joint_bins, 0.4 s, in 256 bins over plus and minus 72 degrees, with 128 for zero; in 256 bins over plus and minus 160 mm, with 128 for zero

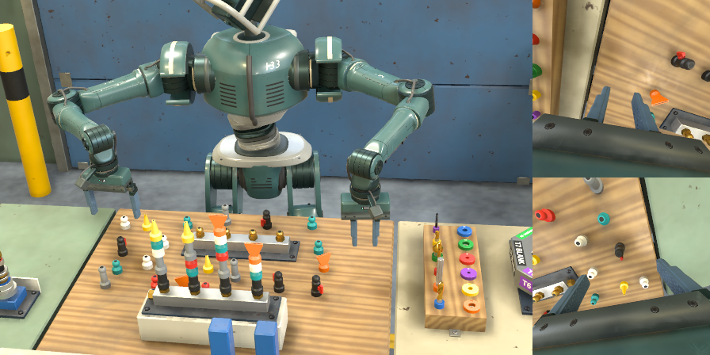R joints 77 65 -72 102 -92 96 -131, 444 -334 129, -2 4 -100, -22 -97 -3, 110. L joints 95 43 -101 76 -85 84 -148, 553 290 108, 0 0 -100, 0 -100 0, 36. Torso joints 437. Base. Camera 2057 207 1179, -86 -8 -51, -6 100 -6

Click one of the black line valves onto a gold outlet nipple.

132 125 123 127 125 128 129 255 128 128 128 128 128 128 128 84 128 128 128 128
